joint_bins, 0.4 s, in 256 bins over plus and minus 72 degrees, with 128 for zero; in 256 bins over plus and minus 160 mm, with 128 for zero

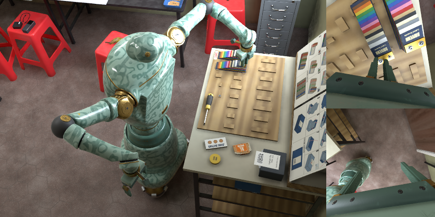R joints 36 126 -32 124 141 -84 36, 317 -474 228, 0 0 -100, 0 -100 0, 110. L joints 64 88 -65 108 113 -94 27, 402 485 78, 0 0 -100, 36 93 0, 16. Torso joints 257. Base. Camera 871 -901 1701, -36 45 -82, 85 51 -9

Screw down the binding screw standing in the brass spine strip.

128 128 128 128 128 128 128 255 126 128 130 128 129 128 218 36 128 128 128 128
